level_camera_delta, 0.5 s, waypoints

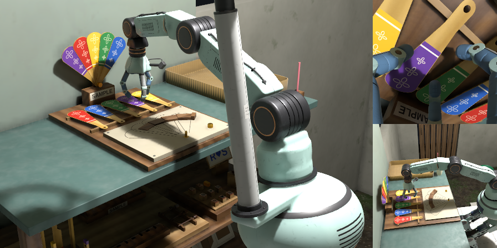R -179 694 1859, 0 100 0, -61 0 -79, 61, tips 0 -39 147, 33 19 147, -33 19 147. Base. Camera 773, 0 40 92, 100 1 0

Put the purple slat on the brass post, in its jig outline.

R500538498500501500501t500500500i501500500m499500500 B500500500
